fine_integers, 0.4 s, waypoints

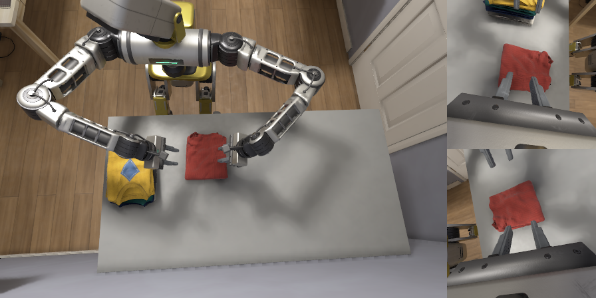R 413 27 964, -6 57 -82, 100 -2 -9, 39. L 399 203 965, -1 -58 -82, -100 3 0, 36. Base. Camera 630 178 1902, -26 3 -96, -2 100 4
41318,2708,96418,-18935,-17973,-5032,3902,39946,20292,96523,18424,-18946,5856,3603,0,0,0

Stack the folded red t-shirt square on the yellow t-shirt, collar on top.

46292,7705,87733,-17894,-17922,-3452,3902,45424,21060,87857,19212,-16718,3985,3603,-6,2,6
